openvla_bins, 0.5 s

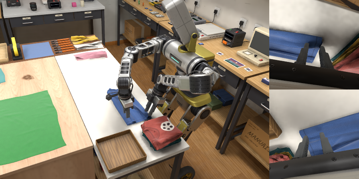R -44 131 1279, 5 78 62, -37 -57 73, 31. L 79 126 1317, -37 84 41, 46 54 -70, 29. Base. Camera 1767, 5 -81 -58

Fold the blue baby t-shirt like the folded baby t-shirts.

136 156 130 127 115 118 72 127 138 136 128 128 128 67 128 128 128
